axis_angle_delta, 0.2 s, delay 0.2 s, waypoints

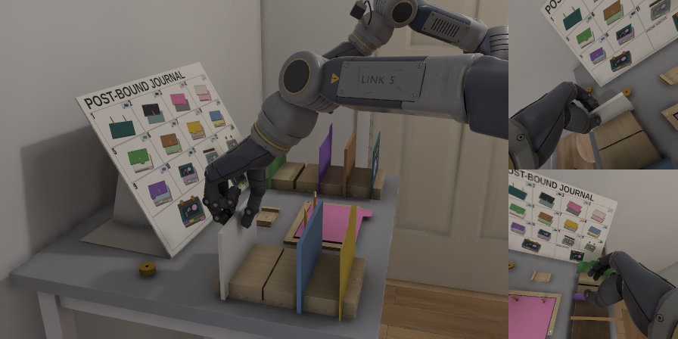R 630 -160 191, 9 33 -94, 96 -29 -1, 26, tips 15 26 124, 23 68 125, 6 67 125, -10 40 66, -21 39 59. L 681 204 100, 0 0 -100, -100 -1 0, 8, tips 15 -35 124, 24 -57 126, 6 -60 125, -10 -40 66, -21 -39 59. Base. Camera 445 814 414, 30 -89 -34, -95 -31 -3

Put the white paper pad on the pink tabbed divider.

right position: 0.0 0.0 0.0; rotation: -0.45 -0.40 0.80 0.5; gripper: 2.6; thumb: 0.0 0.0 0.0; index: 0.0 0.0 0.0; middle: 0.0 0.0 0.0; ring: 0.0 0.0 0.0; little: -0.1 0.1 -0.1
left position: 0.0 0.0 0.0; rotation: 0.19 0.42 -0.89 0.5; gripper: 0.0; thumb: 0.0 -0.1 -0.1; index: -0.1 0.4 0.0; middle: 0.0 0.8 0.0; ring: 0.0 0.0 0.0; little: 0.0 0.0 0.0
base: 0.0 0.0 0.0
